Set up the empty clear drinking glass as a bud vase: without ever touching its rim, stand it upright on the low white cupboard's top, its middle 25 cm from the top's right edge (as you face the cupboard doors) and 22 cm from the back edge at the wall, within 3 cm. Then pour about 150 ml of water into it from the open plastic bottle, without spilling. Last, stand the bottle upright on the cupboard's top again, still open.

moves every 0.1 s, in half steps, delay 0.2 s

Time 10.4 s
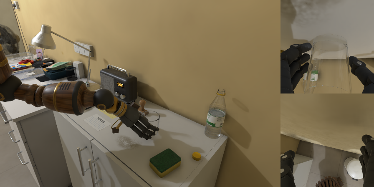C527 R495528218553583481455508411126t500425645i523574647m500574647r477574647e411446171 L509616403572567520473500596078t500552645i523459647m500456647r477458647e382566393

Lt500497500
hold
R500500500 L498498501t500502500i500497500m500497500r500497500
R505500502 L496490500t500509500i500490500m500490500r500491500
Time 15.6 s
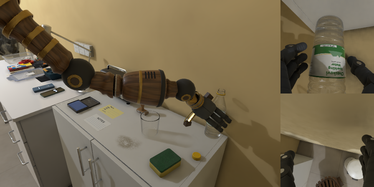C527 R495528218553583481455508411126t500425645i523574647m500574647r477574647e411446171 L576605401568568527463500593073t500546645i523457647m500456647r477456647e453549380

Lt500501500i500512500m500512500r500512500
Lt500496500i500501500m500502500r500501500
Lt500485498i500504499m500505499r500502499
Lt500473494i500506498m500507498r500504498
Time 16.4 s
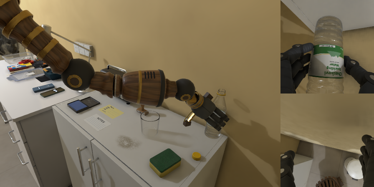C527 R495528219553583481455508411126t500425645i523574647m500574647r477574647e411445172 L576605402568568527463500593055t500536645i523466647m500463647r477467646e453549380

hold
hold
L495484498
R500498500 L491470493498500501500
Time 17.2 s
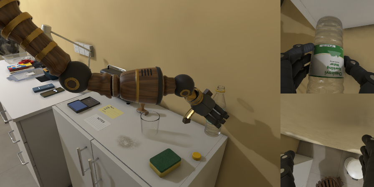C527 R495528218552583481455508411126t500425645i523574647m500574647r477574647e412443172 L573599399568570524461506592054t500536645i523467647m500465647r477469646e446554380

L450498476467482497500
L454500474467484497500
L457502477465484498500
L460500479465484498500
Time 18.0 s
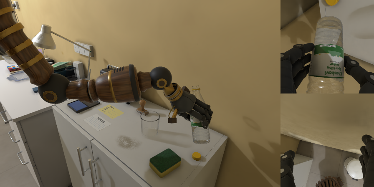C527 R495528219553583481455508411126t500425645i523574647m500574647r477574647e411445171 L553598389567574505442548566054t500537645i523467647m500465647r477469646e427563383

L461502480467484497500
R498498501 L459500481467484497500
L456500480467484497500
L457502477467484497500
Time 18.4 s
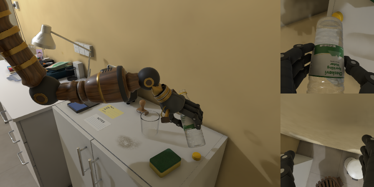C527 R495528219553583481455508411126t500425645i523574647m500574647r477574647e411445172 L544599384568573495435563543054t500537645i523468647m500465647r477469646e418566386

R499500498 L457502476467484497500
L452502475467484497500
L448504475467486497500
L449502476471486498500
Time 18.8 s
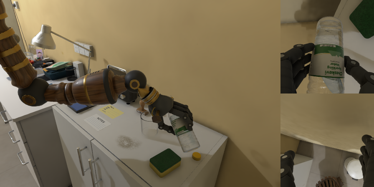C527 R495528219553583481455508411126t500425645i523574647m500574647r477574647e411445171 L536599380570570487433572520054t500537645i523468647m500465647r477469646e409567387

L460500483480490497500
L472500489489494498500
L487500494494498500500t500474493i500513497m500515497r500512498
hold
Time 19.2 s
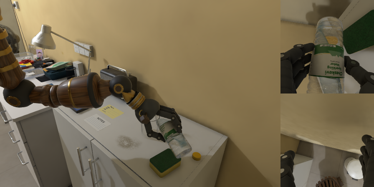C527 R495528219553583481455508411126t500425645i523574647m500574647r477574647e411445172 L525600374574564480434575497054t500537645i523468647m500465647r477469646e396568387

hold
hold
L497502499495502498500
L497504499487504494500
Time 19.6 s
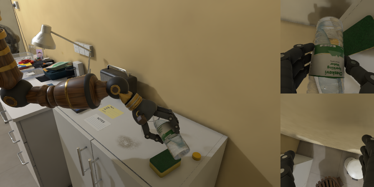C527 R495528218553583481455508411126t500425645i523574647m500574647r477574647e411445172 L524600373574564479434575495054t500537645i523468647m500465647r477469646e396568387

L498500501485504493500
L500492500485504493500
L500488500485504495500
L500486500487502494500
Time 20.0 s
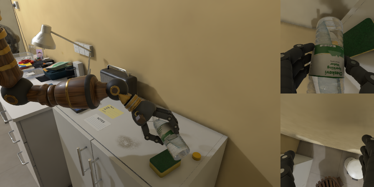C527 R495528219553583481455508411126t500425645i523574647m500574647r477574647e411445172 L524600373576559472437577490054t500537645i523468647m500465647r477469646e394567392

L498488501490502495500
L498490501490500495500
L498490501490500495500
L498490501490500495500
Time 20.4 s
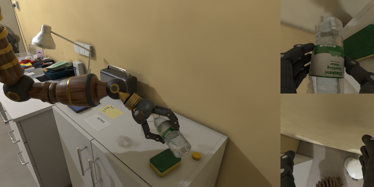C527 R495528219553583481455508411126t500425645i523574647m500574647r477574647e412445172 L524598373577553465439578484054t500537645i523468647m500465647r477469646e393566395

R497498499 L496490501492500495500
L496490501492500495500
R501500502 L501492502
L503494501496500500500
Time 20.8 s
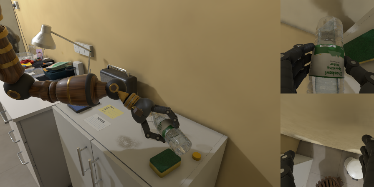C527 R495528218553583481455509411126t500425645i523574647m500574647r477574647e411444172 L524596373579547461442579479054t500537645i523468647m500465647r477469646e392566397

hold
L498494501497500499500
L496494501497500497500
R497498499 L496494500
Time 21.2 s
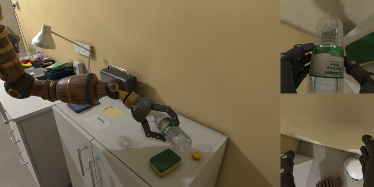C527 R495528219552583481455508411126t500425645i523574647m500574647r477574647e412443172 L525596373580546460443578476054t500537645i523468647m500465647r477469647e392566398

R497498499 L497496499497500499500
L500496500497500499500
R500500500 L500496500497500499500
L500494500497500499500
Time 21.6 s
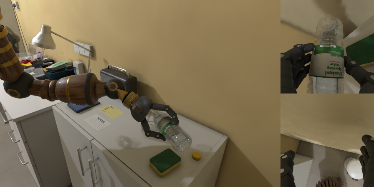C527 R495528219553583481455509411126t500425645i523574647m500574647r477574647e411446171 L524595373580544459444579474054t500537645i523468647m500465647r477469647e392565399

L498496501497500499500
L498496501497500497500
L498496501
L498496501497500499500
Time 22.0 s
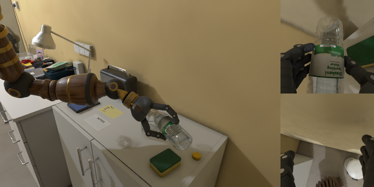C527 R495528218553583481455508411126t500425645i523574647m500574647r477574647e411445172 L524594373581542458445579473054t500537645i523468647m500465647r477469647e392565399

hold
hold
hold
hold
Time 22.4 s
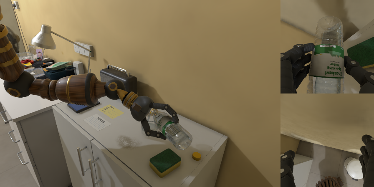C527 R495528218553583481455508411126t500425645i523574647m500574647r477574647e411445172 L524594373581540458446579471054t500537645i523468647m500465647r477469647e391565399

hold
hold
hold
hold
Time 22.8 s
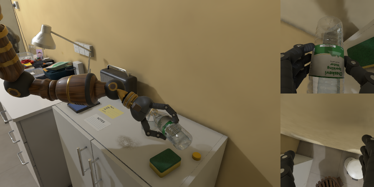C527 R495528218553583481455508411126t500425645i523574647m500574647r477574647e411445172 L524594373581540458446579471054t500537645i523468647m500465647r477469647e391565399

L498496501
hold
L501498497
hold
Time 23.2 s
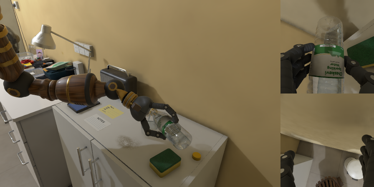C527 R495528219553583481455508411126t500425645i523574647m500574647r477574647e411446171 L524594374581540458446579471054t500537645i523468647m500465647r477469647e391565400

hold
hold
hold
hold
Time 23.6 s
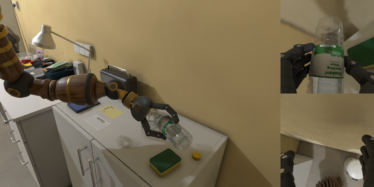C527 R495528218553583481455508411126t500425645i523574647m500574647r477574647e411446171 L524594373581541458446579471054t500537645i523468647m500465647r477469647e391565399

hold
hold
hold
L496500501501500502500
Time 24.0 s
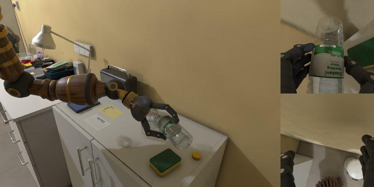C527 R495528218553583481455508411126t500425645i523574647m500574647r477574647e411446171 L524594373581540458446579471054t500537645i523468647m500465647r477469647e392565399

L498506501508500504500
L499512498515500505500
L501516497520500508500
L501518497523500511500
